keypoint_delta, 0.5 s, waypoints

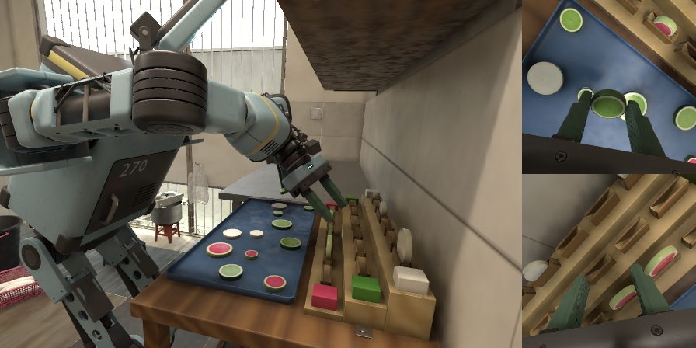R 171 197 579, 63 72 -30, -67 31 -68, 50. L 82 203 802, 23 97 -7, 12 -10 -99, 40. Base. Camera 310, 1 21 98, 100 -3 0

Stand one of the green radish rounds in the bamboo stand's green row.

R452501370428565535386556621 L539530416607425483637422474 B500500500
